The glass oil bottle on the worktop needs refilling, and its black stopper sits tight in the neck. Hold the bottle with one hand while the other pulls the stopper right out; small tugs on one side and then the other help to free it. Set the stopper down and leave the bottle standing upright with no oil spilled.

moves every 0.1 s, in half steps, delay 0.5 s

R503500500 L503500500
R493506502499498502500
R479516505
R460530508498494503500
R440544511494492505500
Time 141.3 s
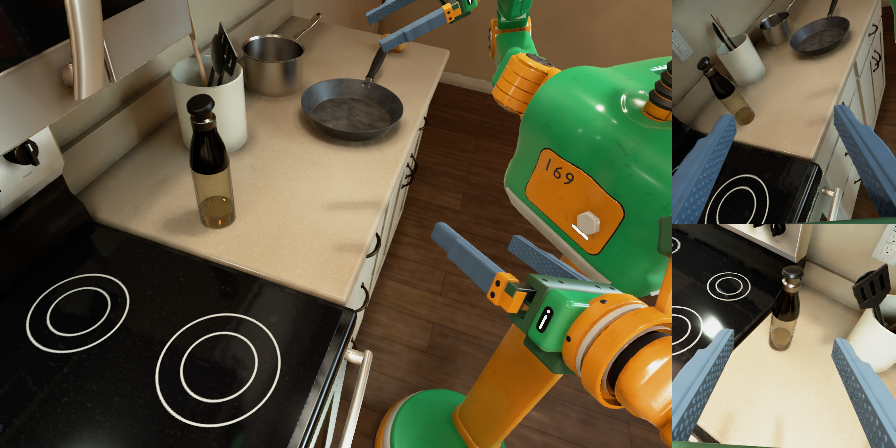C544 R523570427414550488483495598080e590582459 L542577325475535590595529515080e597587273

R428552514492490507500
R424558511495490506500
R426564510495492506500
R427568508495492506500e485524497
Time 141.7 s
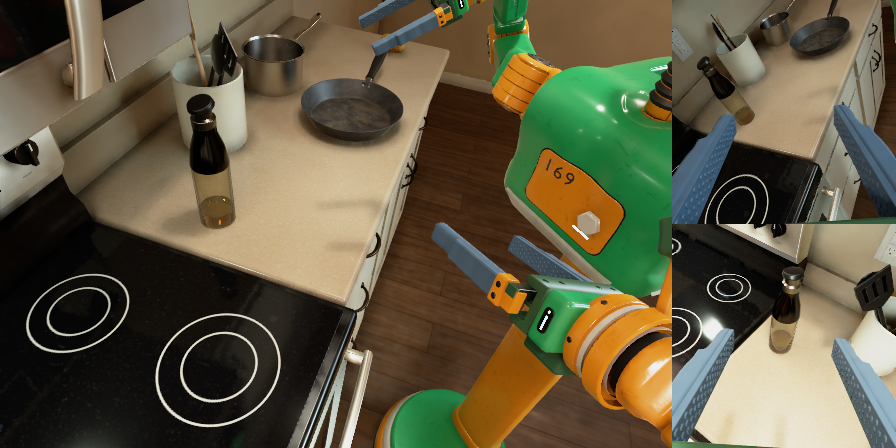C544 R519573428414549486482496598080e590584459 L542577325475535590595529515080e597587273

R430572503496494505500e477522498
R436578500499496504500
R439582495499496504500
R443584493500498503500
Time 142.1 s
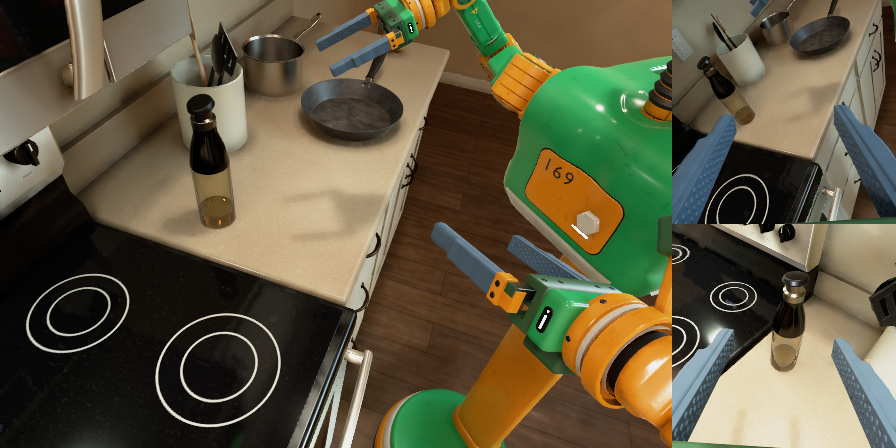C544 R502586430414545477474500597080e590591457 L541577325475535590595529516080e598587273

R446586490502498504500e457508498
R448586486500496503500e451510496
R458570489
R474546495502500501500
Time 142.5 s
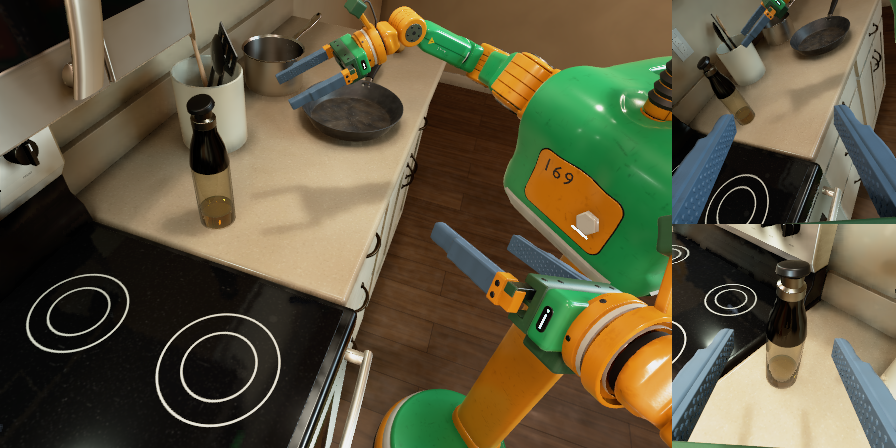C544 R486603431413541471469502595080e585595457 L541577326475535590595529516080e598587273

R484530495502500501500
R486526495
R487524498500498500500e469474502
R487526498e445432507
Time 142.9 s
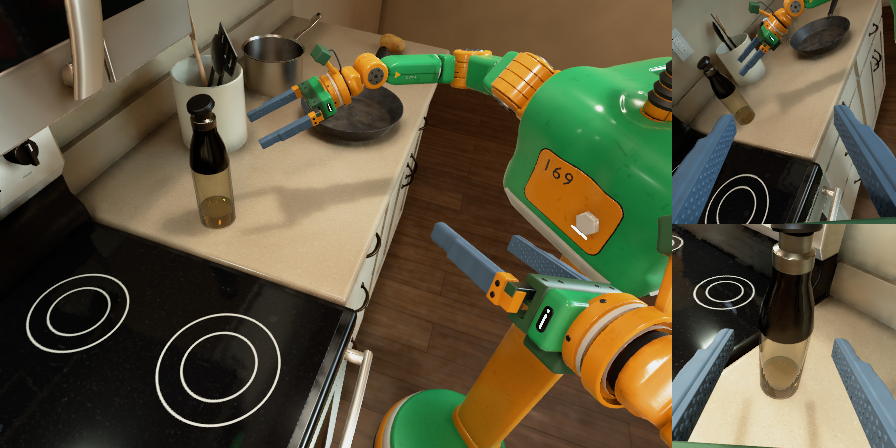C544 R473622428413539469466501594080e576597457 L541577326475535590595529516080e598587273

R483534493e428420494
R482538487498498499500e424444479
R487524491497498500500e450476480
hold
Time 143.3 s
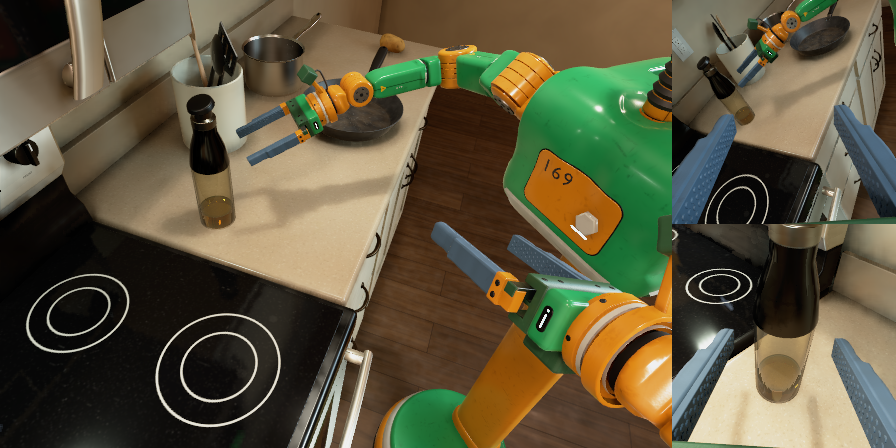C544 R468629427413538468466500594080e569596456 L542577326475535590595529515080e598587273

hold
hold
hold
hold
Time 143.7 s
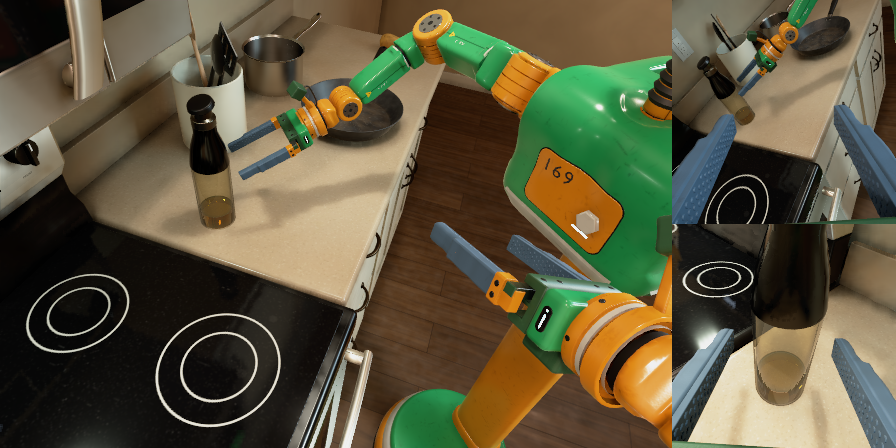C544 R463636425414538467464500593080e556582455 L541577326475535590595528516080e598587273

R502498497
hold
hold
hold
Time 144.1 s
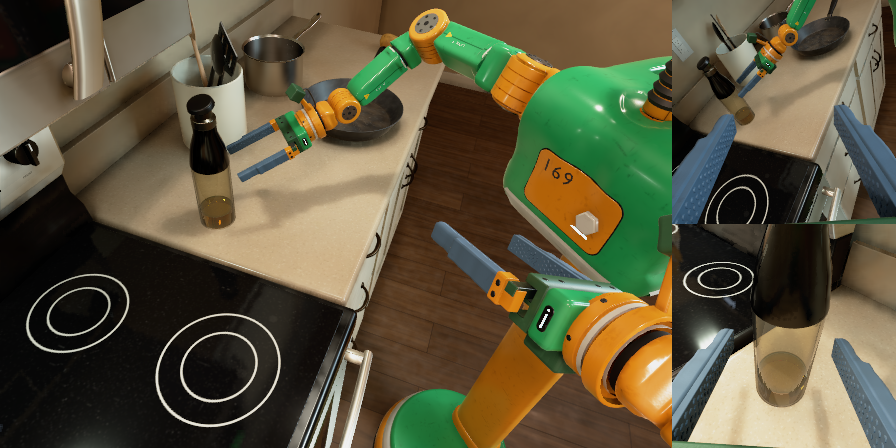C544 R463636426413537467464500593080e554582454 L542577326475535590595529515080e598587273

R493500500
R480506497
R467514491
R459518485e446502458
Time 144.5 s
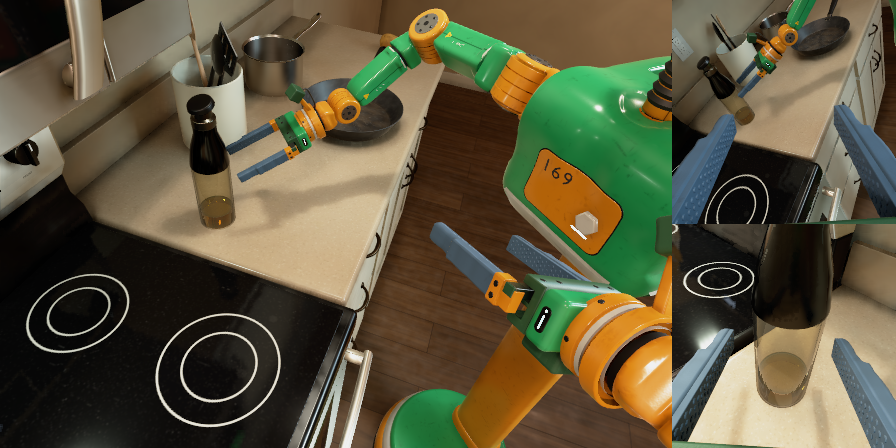C544 R463636425413537467464500593080e554582454 L541577326475535590595528515080e598587273

R459520482e452516457
R461518482e461520459
R469514485e470518463
R478510489e480520473
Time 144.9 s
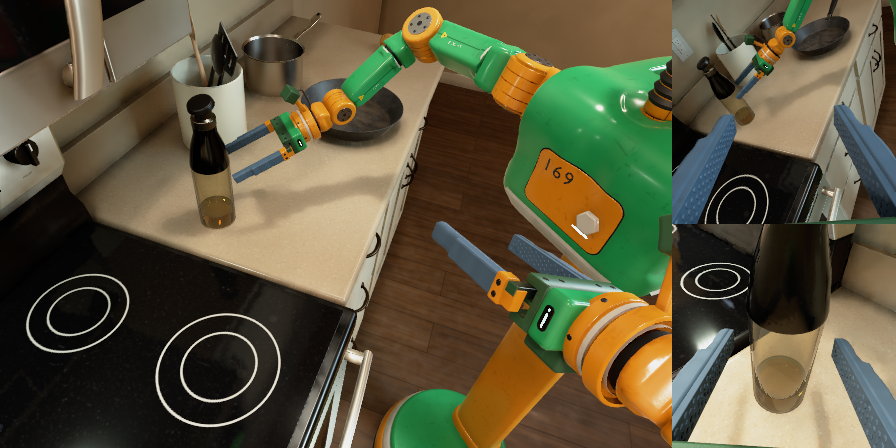C544 R460637425413537467464500593080e550581452 L542577326475535590595529515080e598587273

hold
R500500500
hold
R503498500500500500460
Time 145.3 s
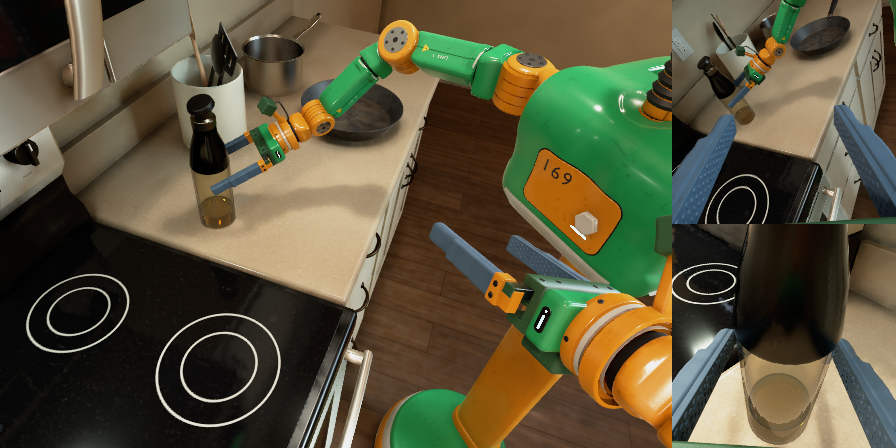C544 R450641421413537466464500593080e539583443 L541577325475535590595528516080e598587273

R504498498500500500460
R504498498500500500460
R504498498500500500490
R504496498500500500490
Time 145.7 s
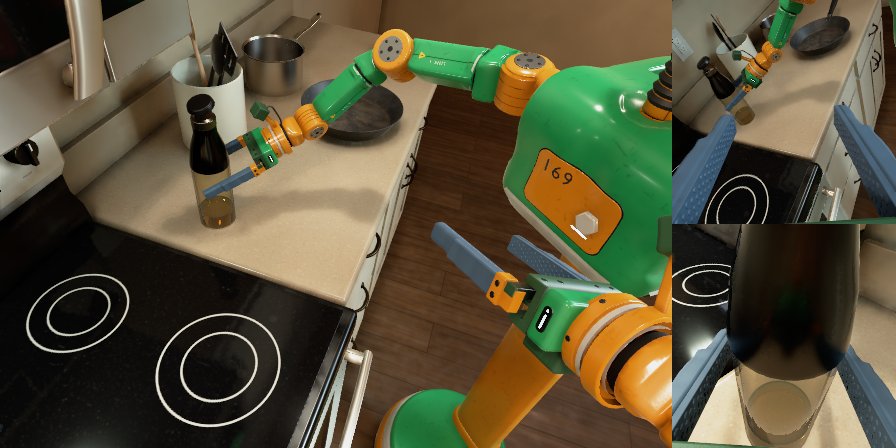C544 R447642420413537467464500593080e537586440 L542577326475535590595529515080e598587273

R504484498500500500490
R504470498
R504460498e516490519
R506460499e514494518
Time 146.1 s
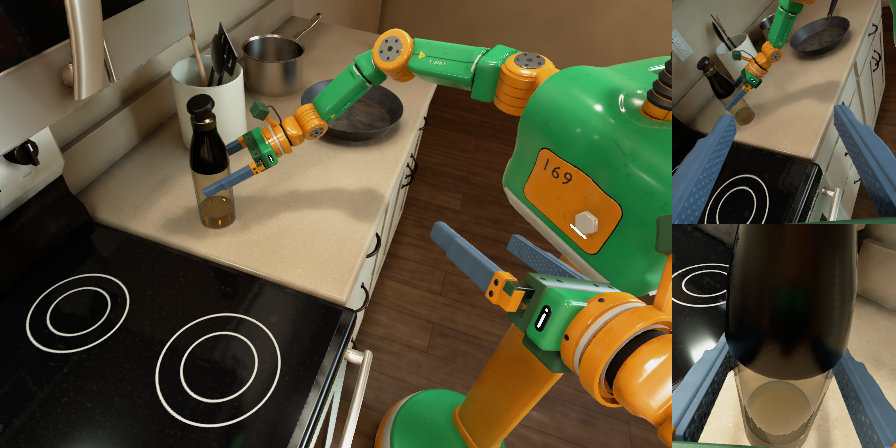C544 R447642420413537467464500593071e537585440 L541577326475535590595528515080e598587273

R507472498e508494509
Re500500500
hold
hold
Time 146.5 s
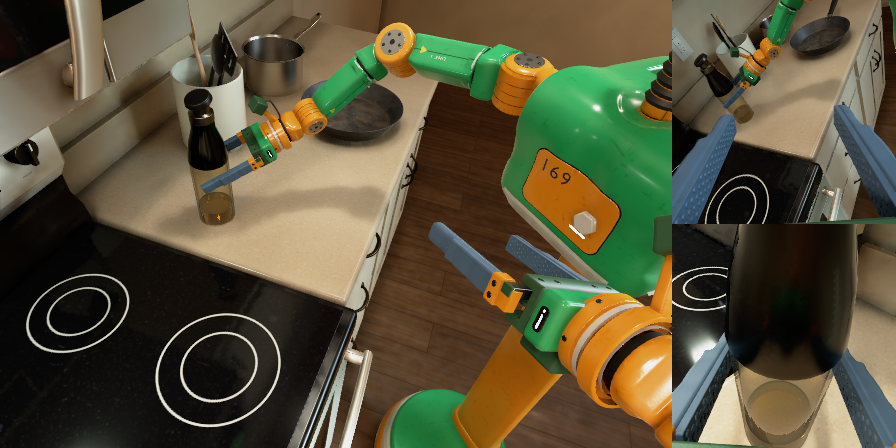C544 R447639420414538467464500593072e538584441 L541577326475535590595528515080e598587273

hold
hold
R508494499
hold
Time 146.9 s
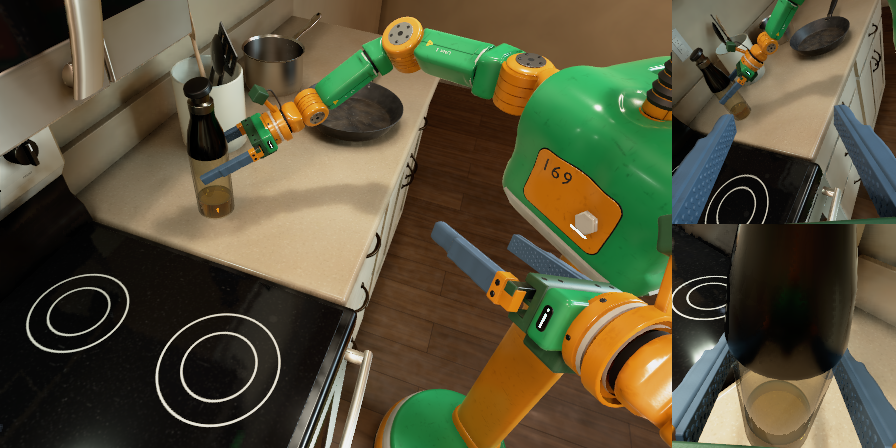C544 R447635420413537467464500593072e541583444 L542577326475535590595529515080e598587272

R507496498
hold
hold
R521496485500496500500 L500502510500494497500
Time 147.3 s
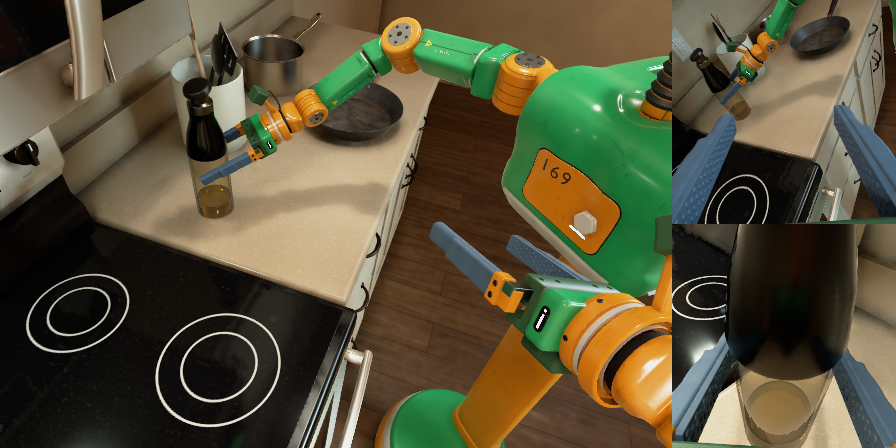C544 R447635420413537467464500593072e541583444 L541577326475535590595528515080e598587272

R537496470500492500500 L492506524498488493500
R558494455500486500500 L484510538494480488500
R574494440499482502500 L476512549492472484500
R583494432499478502500 L470514555492468484500
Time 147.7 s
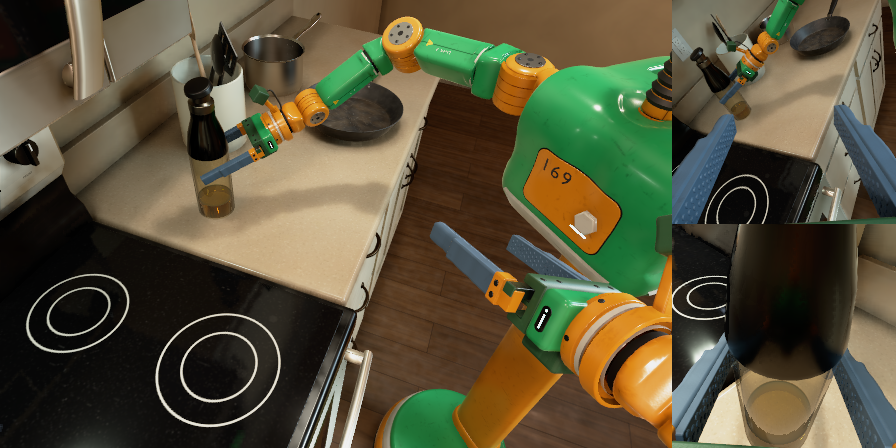C544 R448635420413537467464500593072e541583445 L541577326475535590595528515080e598587272

R589496426500476500500 L469514556493468482500
R589494424499476502500 L470514557493468482500
R589494424499476502500 L470514557493466482500
R590496425498476499500 L470514557492466484500
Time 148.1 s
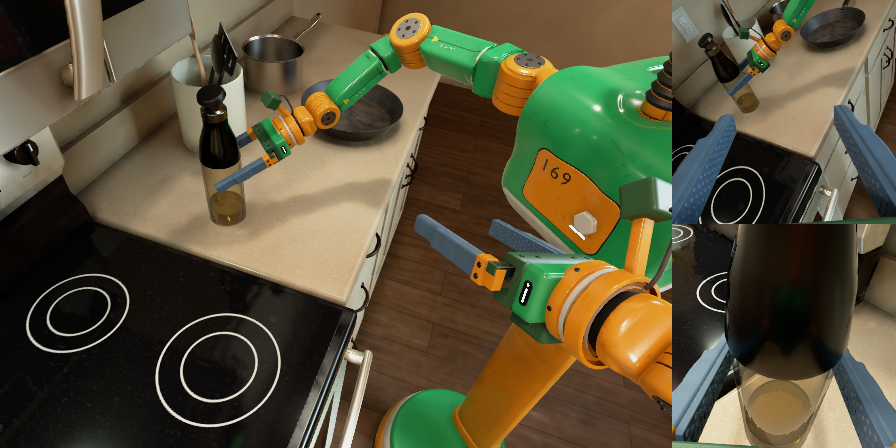C544 R456635413416538461458500591072e545582448 L538579332467540585594522526080e598587272

R590494425498476499500 L470514557492466484500
R590494425500476500500 L472512559493466482500
R589494426500476500500 L473512557493466482500
R587494430497476500500 L474512555492468484500
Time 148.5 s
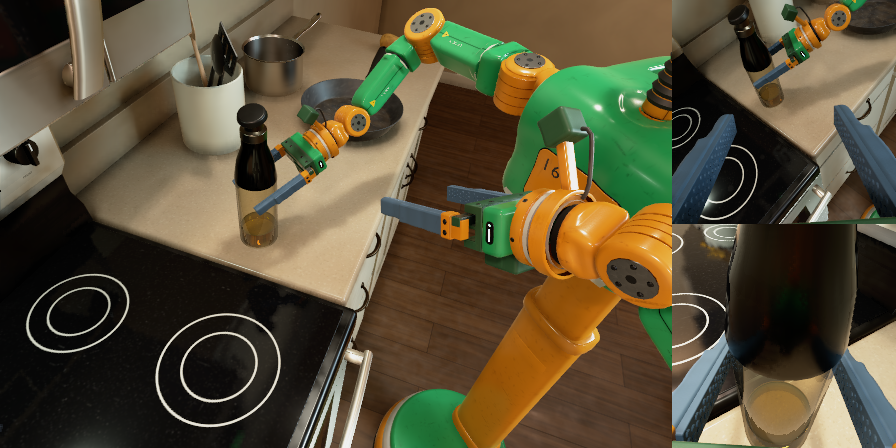C544 R474635398423537448444500583072e552581453 L530582346454551573588512546080e592582274

R580494435497478500500 L478512551493470485500
R564496450498484499500 L483510540496476489500
R545496466500488500500 L491506526498484493500
R525496479500492500500 L497502510500492497500
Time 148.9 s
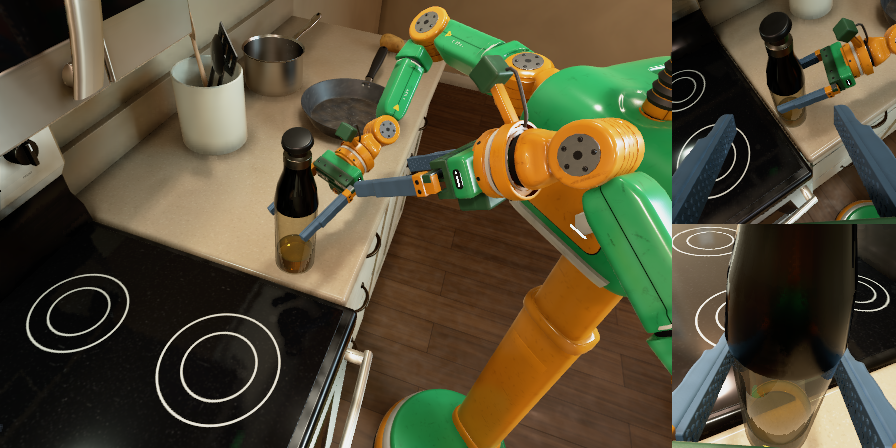C544 R492635383433538436431499572072e554581454 L523585359446562557575504566080e580572283

hold
hold
hold
R506498499
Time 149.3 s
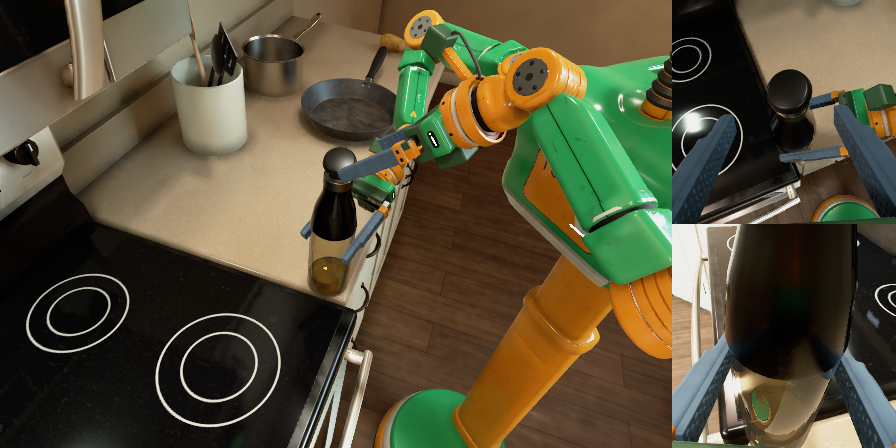C544 R506635371442537427422500562072e552582453 L518588370443570543561501579080e571564298

hold
L507498500
hold
L506498499
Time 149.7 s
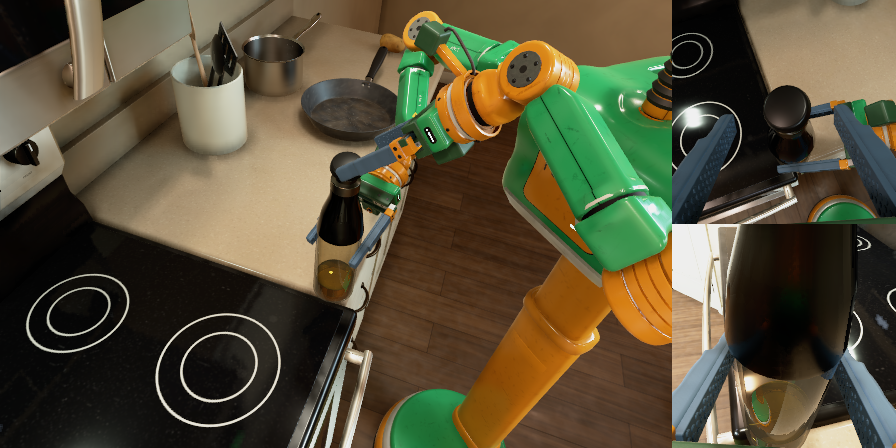C544 R508635369444538426420500560072e552582453 L517588370443571542559500581080e570563300

hold
hold
L499510504
L491522508500500500492
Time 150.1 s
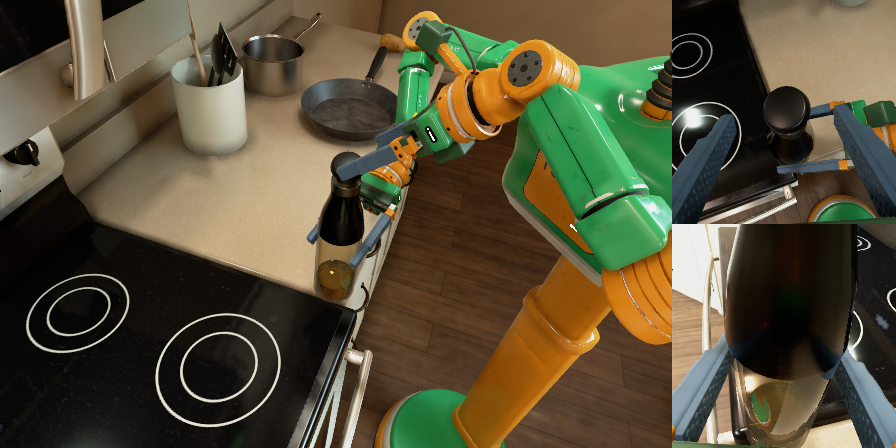C544 R508635369444537426420500560072e552582453 L518588370443571542559500581080e570563300

L483534513
L478540516500498500491
L483534517
L489524512
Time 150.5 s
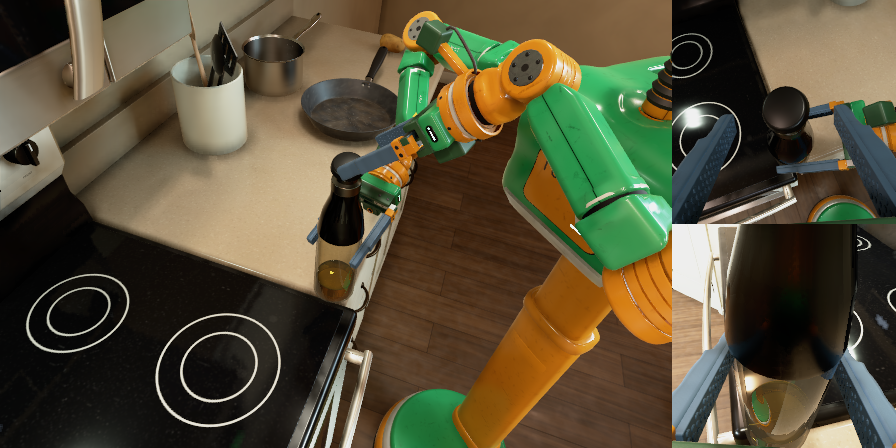C544 R508635369444537426420500560072e552582453 L518588371443571542559500581080e570563300

L498512503
hold
hold
L504500498499500502460
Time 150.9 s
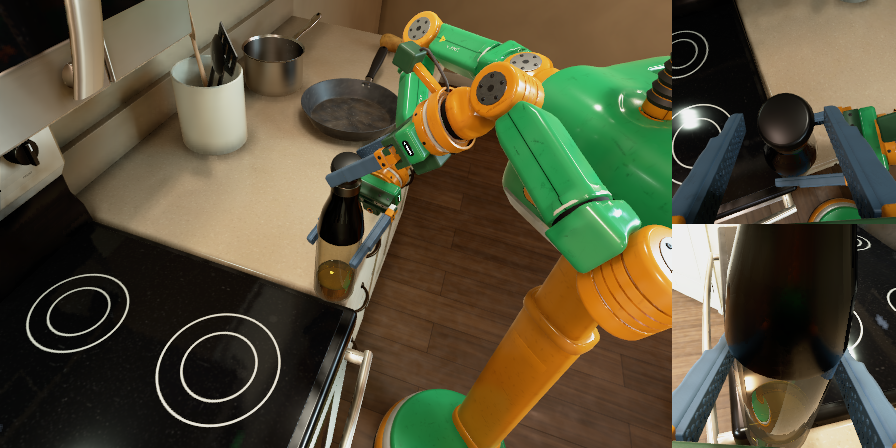C544 R508635369444538426420500560072e552582453 L513596374443571541559500581064e568566303

L503500500499500502460
L504500501500500500460
L504498501500500500460
L506498499500500500490
